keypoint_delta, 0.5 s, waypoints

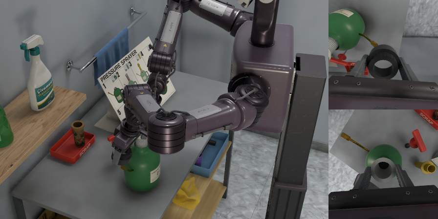R -74 1193 1475, -27 96 -8, -30 0 96, 53. L -136 1167 1314, -26 96 14, -48 -1 -88, 66. Base. Camera 2220, 0 60 80, 100 -1 0

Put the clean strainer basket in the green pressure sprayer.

R500550500497500509503500491 L500500501504501508495501491 B500500500
